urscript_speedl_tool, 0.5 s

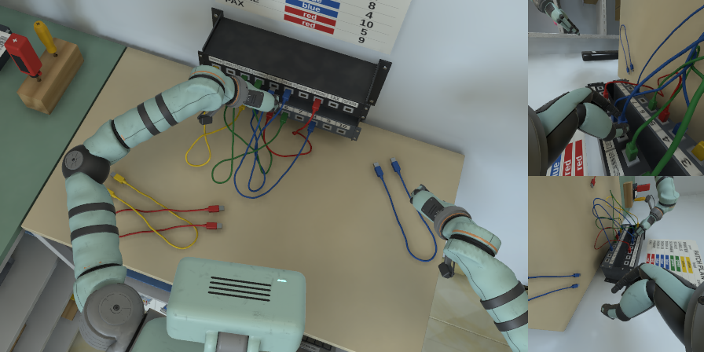R 370 974 409, 43 74 51, -77 0 64, 14, tips 13 21 104, 13 58 105, 5 36 62. L 43 1014 670, 24 72 65, -94 -1 35, 4, tips 14 -28 104, 14 -50 105, 6 -38 53. Base. Camera 1219, 3 91 42, 100 -3 0

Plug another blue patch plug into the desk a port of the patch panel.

speedl(in_tool([0.000, 0.000, 0.000, 0.00, 0.00, 0.00]), a=5) # right
rq_move(212) # right
set_thumb([0.000, 0.000, 0.000]) # right
set_index([0.000, 0.000, 0.000]) # right
set_middle([0.000, 0.000, 0.000]) # right
speedl(in_tool([-0.014, 0.000, 0.011, 0.00, 0.00, 0.00]), a=5) # left
rq_move(255) # left
set_thumb([0.000, 0.000, 0.000]) # left
set_index([0.000, 0.000, 0.000]) # left
set_middle([0.000, 0.000, 0.000]) # left
set_base([0.000, 0.000, 0.000])
